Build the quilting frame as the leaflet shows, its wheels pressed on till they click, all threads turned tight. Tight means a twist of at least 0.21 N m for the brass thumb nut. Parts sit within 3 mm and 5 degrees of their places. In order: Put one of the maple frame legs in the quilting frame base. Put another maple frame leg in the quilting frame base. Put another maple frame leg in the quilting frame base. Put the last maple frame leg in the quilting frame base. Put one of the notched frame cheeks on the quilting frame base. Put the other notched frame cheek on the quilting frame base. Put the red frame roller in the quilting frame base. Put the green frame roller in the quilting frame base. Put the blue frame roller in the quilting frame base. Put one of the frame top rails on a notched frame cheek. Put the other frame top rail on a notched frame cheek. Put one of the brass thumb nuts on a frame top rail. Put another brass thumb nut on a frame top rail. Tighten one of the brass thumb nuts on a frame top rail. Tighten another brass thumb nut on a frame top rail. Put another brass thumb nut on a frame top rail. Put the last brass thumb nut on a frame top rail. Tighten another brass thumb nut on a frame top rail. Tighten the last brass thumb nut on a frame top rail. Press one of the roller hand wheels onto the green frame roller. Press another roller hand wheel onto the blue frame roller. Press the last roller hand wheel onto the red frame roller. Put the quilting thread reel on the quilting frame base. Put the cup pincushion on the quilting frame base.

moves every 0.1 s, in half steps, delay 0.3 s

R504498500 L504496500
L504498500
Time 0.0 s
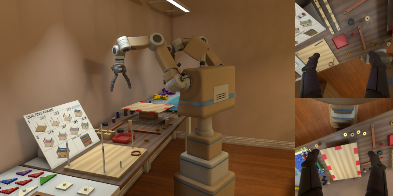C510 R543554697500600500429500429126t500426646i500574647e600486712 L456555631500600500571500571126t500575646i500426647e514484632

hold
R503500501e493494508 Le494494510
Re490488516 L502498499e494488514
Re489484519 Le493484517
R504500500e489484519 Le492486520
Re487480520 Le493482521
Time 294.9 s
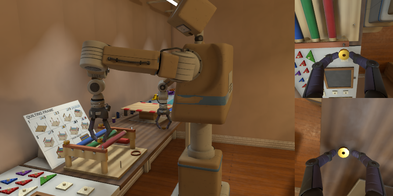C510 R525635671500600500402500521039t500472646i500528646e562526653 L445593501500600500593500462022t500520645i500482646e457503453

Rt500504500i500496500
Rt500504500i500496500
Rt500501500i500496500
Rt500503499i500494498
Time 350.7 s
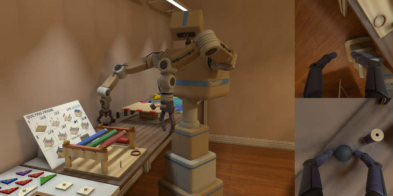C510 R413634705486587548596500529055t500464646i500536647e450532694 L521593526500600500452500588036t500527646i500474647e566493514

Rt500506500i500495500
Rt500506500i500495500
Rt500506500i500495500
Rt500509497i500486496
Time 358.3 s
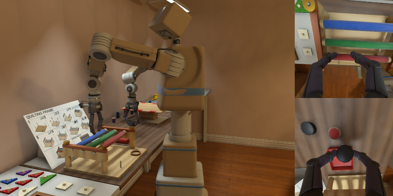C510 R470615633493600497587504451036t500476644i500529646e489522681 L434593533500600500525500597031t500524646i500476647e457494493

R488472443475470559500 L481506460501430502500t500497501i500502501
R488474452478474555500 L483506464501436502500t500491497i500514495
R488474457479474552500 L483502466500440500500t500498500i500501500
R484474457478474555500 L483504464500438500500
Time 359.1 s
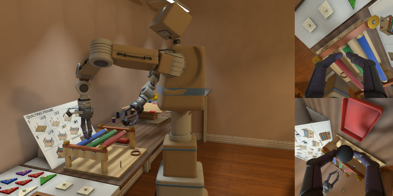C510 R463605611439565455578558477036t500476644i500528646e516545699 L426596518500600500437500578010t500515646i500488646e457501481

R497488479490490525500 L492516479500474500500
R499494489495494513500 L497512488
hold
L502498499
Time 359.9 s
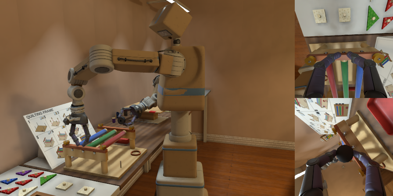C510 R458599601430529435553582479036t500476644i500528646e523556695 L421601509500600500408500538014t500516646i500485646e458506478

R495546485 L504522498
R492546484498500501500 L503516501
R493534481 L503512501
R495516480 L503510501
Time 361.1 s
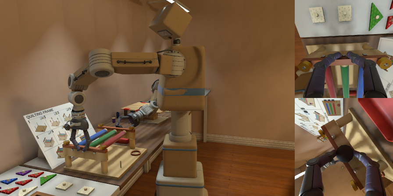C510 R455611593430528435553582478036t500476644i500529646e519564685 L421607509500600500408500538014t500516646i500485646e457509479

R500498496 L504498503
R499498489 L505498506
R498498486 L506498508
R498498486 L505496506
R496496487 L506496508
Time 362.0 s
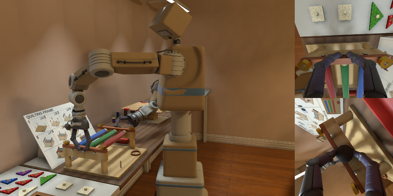C510 R454611590430528435553582479036t500476644i500528645e518565683 L421607510500600500407500538014t500516646i500485646e457509479

Lt500499499
hold
hold
R500496491 L503496501t500501500i500497501
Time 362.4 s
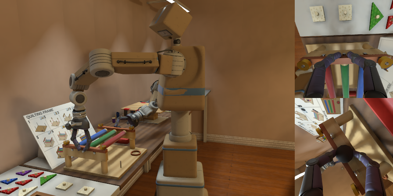C510 R453611590429529435553582479036t500475644i500528645e518565682 L422607510500600499407500537014t500516646i500486646e457509480

R504496500t500533484i500451474 L498496492i500496501
R503496501t500512496i500481495 L498496492503500501500
R503496501500500500500t500499500i500500501 Li500498500
Rt500497500i500502500 Li500500499
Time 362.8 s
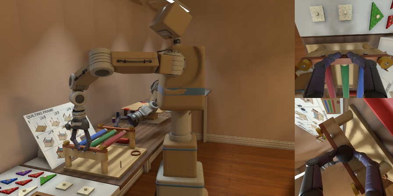C510 R453611590430529435553582479036t500475644i500528645e518565682 L421607510500600500407500538015t500516646i500485647e457509479

Rt500496500i500503500 L502498499
Rt500492501i500506500 Li500501500
Rt500491501i500507500
Rt500494501i500504500
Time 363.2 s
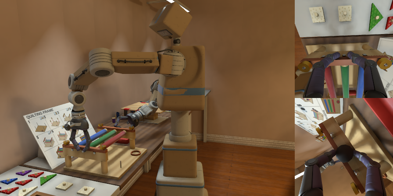C510 R454611590430529435553582479042t500472644i500531646e518565683 L421607509500600501407500538018t500517646i500483647e457509478

hold
hold
R504498503i500500501 L503494501
R507498514e498492510 L503484501
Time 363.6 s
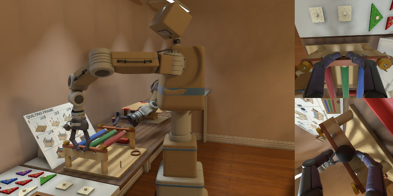C510 R454611590430529435553582479056t500464645i500536646e518565683 L421607509500600501407500538017t500517646i500483647e457509478

R513498527e503488521 L503474501
R517496536 L503468501
R517498536 L504468500
R510498522 L503478501
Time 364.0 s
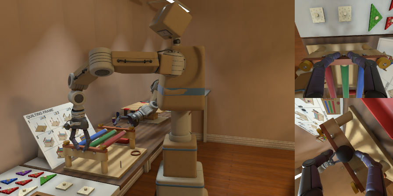C510 R454611592430529435553582479056t500464646i500537647e518564684 L421605509500600501407500538017t500517646i500483647e457508478

hold
hold
hold
R503476501
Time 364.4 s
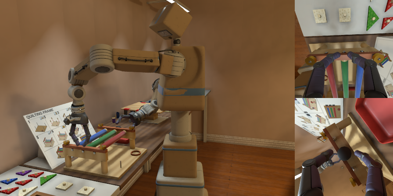C510 R457611598430529435553582479056t500464646i500536647e521562688 L421600509500600501407500538017t500517646i500483647e458505477

R503452501
R502424504 L504496498
R500414509504498498500
R499444534524494495500
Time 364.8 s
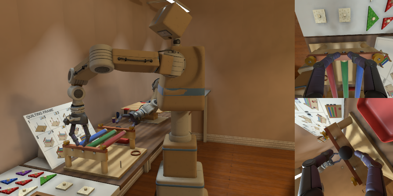C510 R457608598430529435553582479056t500464646i500536647e521561689 L421600509500600501407500538017t500517646i500483647e458505477

R497484562548490488500
R493520586564486485500e470398539
R492542593569486482500e461406521
R491552596574486482500e452422501
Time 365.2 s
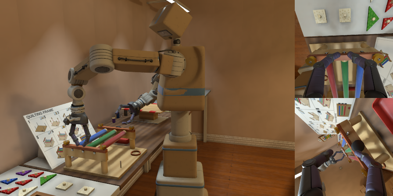C510 R456596602432538437556582490056t500464646i500536647e520552696 L421600508500600501407500538017t500517646i500483647e458505477

R491554596574486482500e441436484
R490556598573486480500
R491556596573488480500
R491556596575486481500
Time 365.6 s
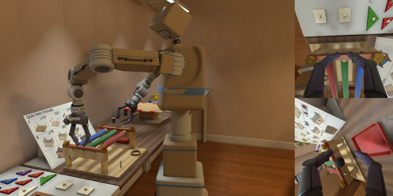C510 R454605622444571458563570534056t500464646i500536647e514534702 L421600509500600501407500538017t500517646i500483647e458505477

R490556594575486481500
R493554586569488487500
R494548574561490493500
R497536555545492496500
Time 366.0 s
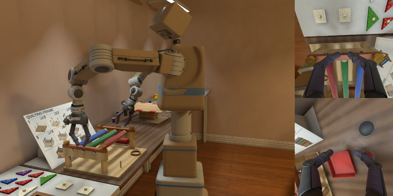C510 R452618642456590495564536568056t500464646i500536647e501526694 L421600509500600501407500538017t500517646i500483647e458505477

R501526539532494498500
R502514519517498498500
hold
R503500501502500499500
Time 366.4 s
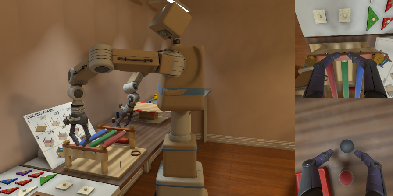C510 R451627657460588525560505580056t500464646i500536647e490529681 L421600508500600501407500538017t500517646i500483647e458505477

hold
hold
R496510506
R490524511
R488528512
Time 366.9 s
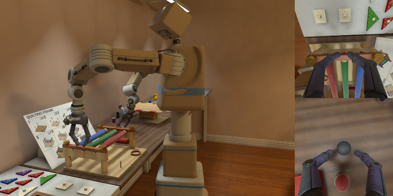C510 R451628659460587529560500580056t500464646i500536647e489531678 L421600509500600501407500538017t500517646i500483647e458505477

R489522510501498502500
R495512504
R501502502
hold
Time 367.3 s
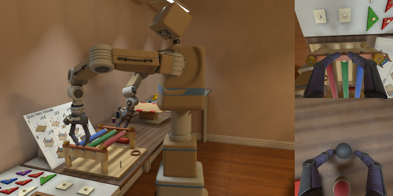C510 R449632660460587530560500580056t500464646i500536647e489533678 L421600509500600501407500538017t500517646i500483647e458505477

hold
Rt500505501i500495500
hold
Ri500495499
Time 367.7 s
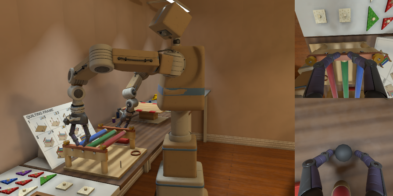C510 R448634661460587530559500581056t500464646i500536647e490534678 L421600509500600501407500538017t500517646i500483647e458505477

Rt500505500i500494500
Rt500506500i500495500
Rt500506499i500495500
Rt500508498i500488497
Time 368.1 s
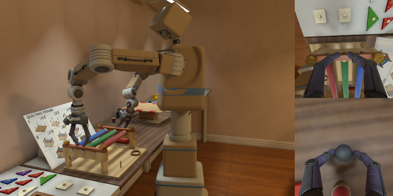C510 R448634661460587530559500581046t500469647i500532647e490534678 L421600509500600501407500538017t500517646i500483647e458505477

Rt500525490i500462484
Rt500540479i500444465
Rt500544474i500442458
Ri500442457
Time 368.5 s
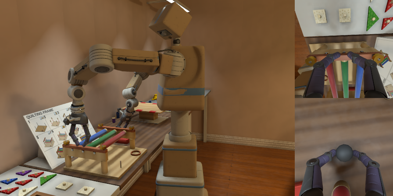C510 R448634661460587530559500581039t500473646i500529647e490534678 L421600509500600501407500538017t500517646i500483647e458505477

hold
Rt500540477i500443460
Rt500535482i500448468
Rt500530487i500454476
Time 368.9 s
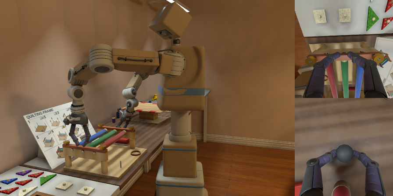C510 R448634661460587530559500581035t500476645i500527646e490534678 L421600509500600501407500538017t500517646i500483647e458505477

R502494499t500524491i500461482 L501496502i500502500
R502476495t500520494i500467487e491484495 L492484506t500494498i500509497
R500456487496502500500 L477474511t500499500i500502499
R500448469473506504500t500524491i500464484 L457474521t500493498i500511496
R500450449450510511500t500529488i500459480 L446488526498498501500t500502501i500497501
R498450432432512515500t500531486i500456477 L461508521
R498450419426514516500t500535483i500451472 L481522511
